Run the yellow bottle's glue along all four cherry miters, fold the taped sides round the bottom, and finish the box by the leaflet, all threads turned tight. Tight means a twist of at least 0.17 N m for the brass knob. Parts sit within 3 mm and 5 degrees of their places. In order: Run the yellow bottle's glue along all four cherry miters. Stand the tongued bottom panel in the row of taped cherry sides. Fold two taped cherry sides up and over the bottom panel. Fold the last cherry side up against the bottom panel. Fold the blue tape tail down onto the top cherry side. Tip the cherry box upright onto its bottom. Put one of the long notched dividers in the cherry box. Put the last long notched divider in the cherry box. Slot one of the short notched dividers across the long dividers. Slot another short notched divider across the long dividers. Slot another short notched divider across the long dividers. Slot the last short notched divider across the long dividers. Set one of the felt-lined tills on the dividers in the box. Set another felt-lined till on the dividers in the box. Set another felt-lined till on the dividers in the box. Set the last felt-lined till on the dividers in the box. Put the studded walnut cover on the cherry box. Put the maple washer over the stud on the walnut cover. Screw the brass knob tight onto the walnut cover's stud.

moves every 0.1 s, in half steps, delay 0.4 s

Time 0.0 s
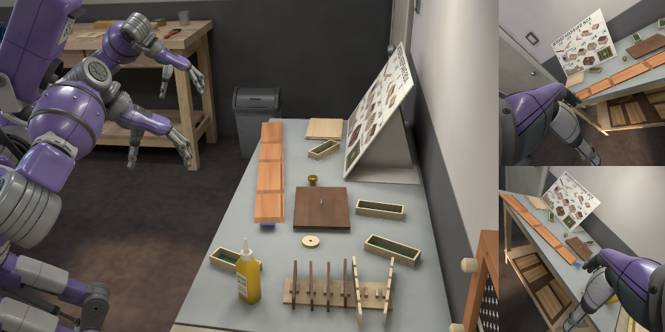C527 R445609476500600500598500518096t515488623i521606624m504606625r487607622e406591403 L443610589500600500402500482096t515512623i521394624m504394625r487393622e374597634

hold
R500494500 L500494500
R500482500e514502507 L500482500e513502496
R498466499e523500512 L498464499e521500490
R500454500e524490515 L500452500e523492487
R500446500e523480516 L500446500501500498500e523482487
R500446500e515474514 L500448500e516474486
R500454500501500498500e511474510 L500454500e512472490
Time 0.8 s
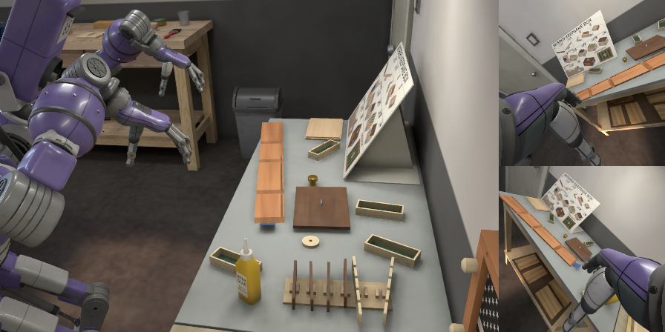C527 R445606476500600500598500518096t515488623i521606624m504606625r487607622e408591404 L443607589500600500402500482096t515512623i521394624m504394625r487393622e375597633

R500460500e507474508 L500460500e509474491
R500456500e508470511 L500456500e510472489
R500456500e508468511 L500456500e511472488
R502466501499500502500e504472509 L500466500499500502500e507476490
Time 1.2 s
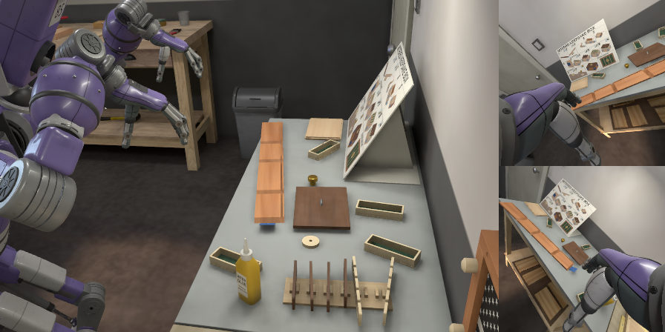C527 R445595476500600500598500518096t515488623i521606624m504606625r487607622e412587407 L443595589501600500402501482096t515512623i521394624m504394625r487393622e379594631

R502482501e504486506 L503482499e507490490
R502496501e504500505 L502496501e509502491
Re504506502
L500502500
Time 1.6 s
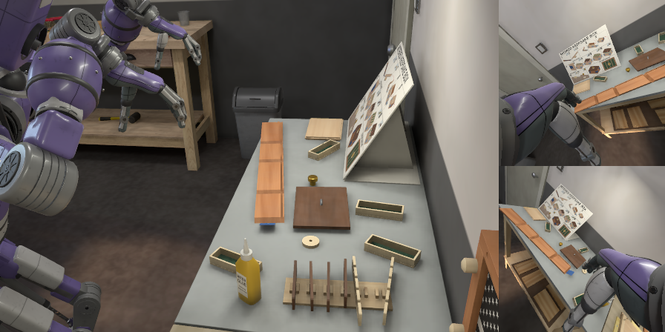C527 R445586476501600500598499518096t515488623i521606624m504606625r487607622e413581409 L443586589501600500402501482096t515512623i521394624m504394625r487393622e381588629

hold
hold
B500499497
B501494486
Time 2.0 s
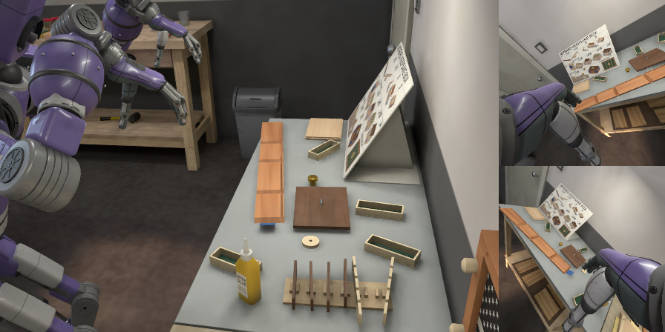C527 R445585476500600500598500518096t515488623i521606624m504606625r487607622e414580410 L443586589500600500402500482096t515512623i521394624m504394625r487393622e382588628

B502488470
B503481453
B504476441
L500498496 B504473433
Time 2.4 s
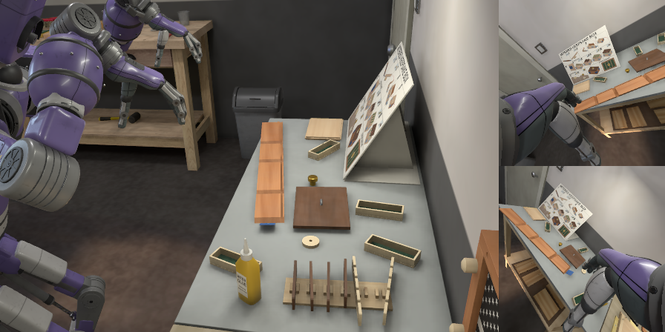C527 R445585475500600500598500517096t515488623i521606624m504606625r487607622e414580410 L444586589500600500401500483096t515512623i521394624m504394625r487393622e383588627

B504472430
B503472430
R498500499 B503475438
B503479447
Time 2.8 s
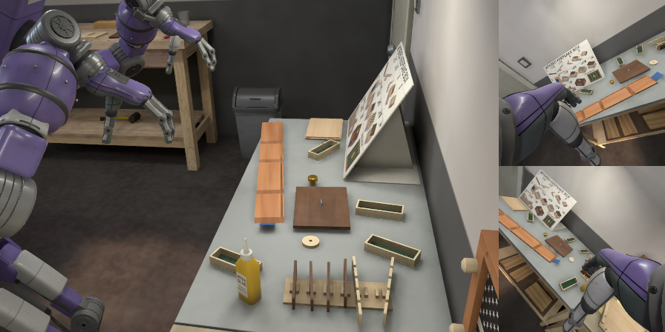C527 R441585452500600500600500503096t515488623i521606624m504606625r487607622e403580394 L457586564500600500400500497096t515512623i521394624m504394625r487393622e399588614

B502485463
L500500504500500500500 B501492479
L500500504
hold
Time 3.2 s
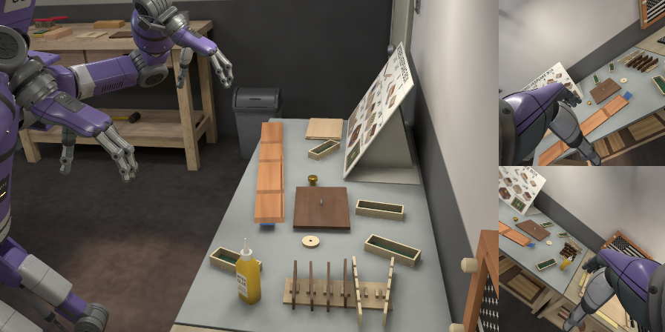C527 R431585420500600500599500484096t515488623i521606624m504606625r487607622e382580371 L467585527500600500401500517096t515512623i521394624m504394625r487393622e422587587

hold
hold
hold
hold
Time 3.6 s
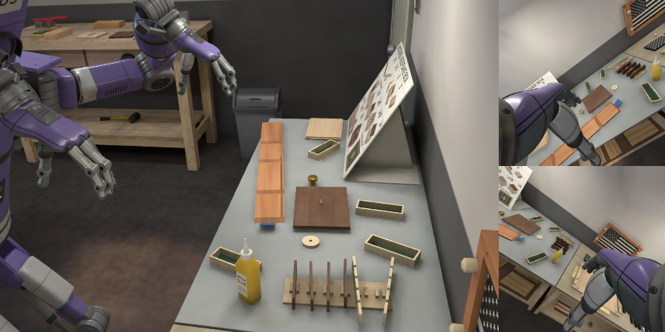C527 R427585413500600500598500478096t515488623i521606624m504606625r487607622e373580364 L469585518500600500402500522096t515512623i521394624m504394625r487393622e429587576

hold
L504516475487494498500t500498501i500502501m500503500r500503500e494500508
L506532449473486495500t500492501i500508501m500508500r500508500e488504514
L508542437467484494500t500489501i500511501m500512500r500512500e488510514
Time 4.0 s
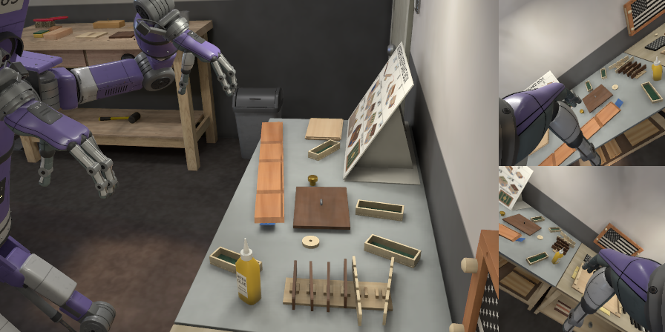C527 R427585413500600500598500479096t515488623i521606624m504606625r487607622e373580364 L469585518500600500402500522096t515512623i521394624m504394625r487393622e428587577

L509542439467484494500t500488500i500513500m500512500r500512500
L508542437466484496500t500488500i500511500m500512500r500512500
L508542437466484496500t500488500i500511500m500512500r500511500
L508544437467484494500t500487501i500506501m500504500r500507500
